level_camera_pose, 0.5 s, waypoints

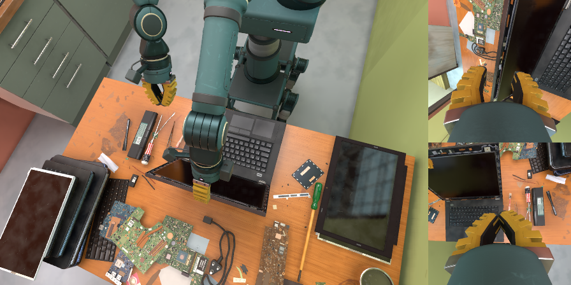R -224 533 308, -11 85 -52, -98 0 21, 0. L -101 564 77, -13 91 -39, 30 41 86, 44. Camera 1590, -14 94 31, 99 15 0
R444633327489585448402500521000 L475641269487591461530541586044

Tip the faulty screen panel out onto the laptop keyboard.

L474651267487591461530541586043
